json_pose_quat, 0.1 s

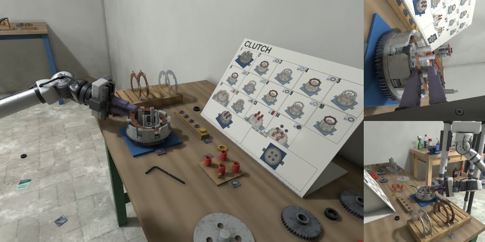R 574 -156 80, 4 -98 -21, 1 -21 98, 12. Base. Camera 71 -459 392, 83 25 -51, 31 -95 5
{"arm": {"position": [0.574, -0.156, 0.080], "rotation": [0.629, 0.777, 0.017, 0.012], "gripper": 0.012}, "base": [0.000, 0.000, 0.000]}

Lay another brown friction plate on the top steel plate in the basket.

{"arm": {"position": [0.575, -0.155, 0.080], "rotation": [0.630, 0.777, 0.016, 0.011], "gripper": 0.017}}
